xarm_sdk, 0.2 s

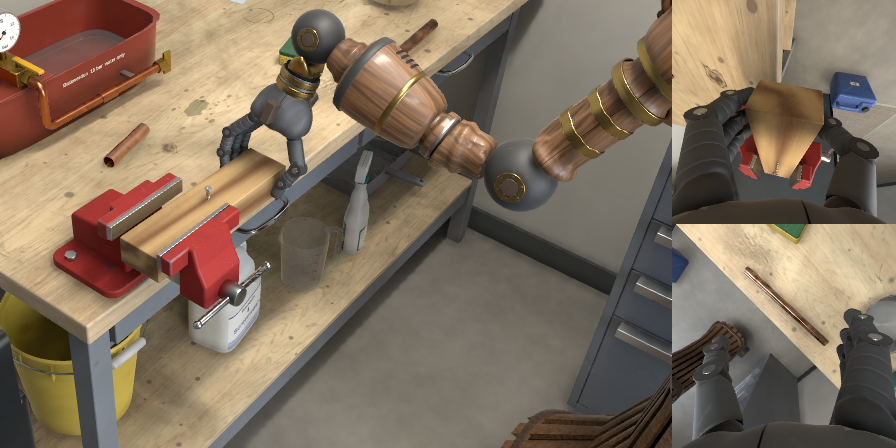R 693 -247 215, 17 27 -95, 76 -65 -4, 126, tips 0 -75 145, 23 74 147, 0 74 147, -23 74 147. L 627 381 89, 17 33 -93, -98 1 -17, 65, tips 0 43 145, 23 -38 147, 0 -39 147, -23 -40 147. Camera -48 1305 957, 38 -67 -64, -82 -56 10
right.set_servo_cartesian([692.8, -247.4, 214.5, -177.3, -18.2, 48.9])
right.set_gripper_position(850)
right.move_thumb(0.0, -75.3, 145.1)
right.move_index(23.0, 73.6, 146.7)
right.move_middle(0.0, 73.6, 146.7)
right.move_ring(-23.0, 73.6, 146.7)
left.set_servo_cartesian([626.5, 380.8, 88.7, -169.4, 19.2, -87.1])
left.set_gripper_position(435)
left.move_thumb(0.0, 43.2, 144.8)
left.move_index(23.0, -37.7, 146.7)
left.move_middle(0.0, -39.0, 146.7)
left.move_ring(-23.0, -40.4, 146.6)

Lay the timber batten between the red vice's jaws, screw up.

right.set_servo_cartesian([692.7, -247.4, 214.5, -177.4, -18.2, 48.9])
left.set_servo_cartesian([626.9, 412.4, 89.3, -169.2, 19.4, -86.9])
left.set_gripper_position(335)
left.move_thumb(0.0, 5.6, 134.9)
left.move_index(23.0, -16.8, 142.7)
left.move_middle(0.0, -17.1, 142.7)
left.move_ring(-23.0, -20.6, 143.6)
